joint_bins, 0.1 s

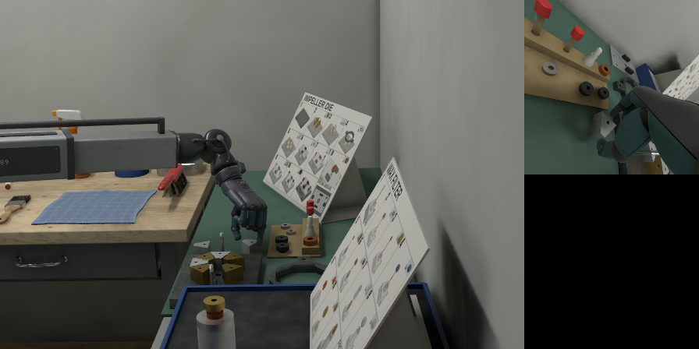R joints 11 85 213 -38 -76 62, 740 -247 940, -19 -7 -98, 33 -94 0, 27, tips 15 16 122, 15 79 123, 6 36 86, -9 31 78, -18 32 70. Torso joints 700. Base. Camera -108 -1662 1573, 51 81 -28, 84 -54 -4

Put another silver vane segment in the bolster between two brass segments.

128 126 128 128 129 129 72 128 128 128 128 128 128 128 128 128 128 128 128 128 128 128 128 128 128 128
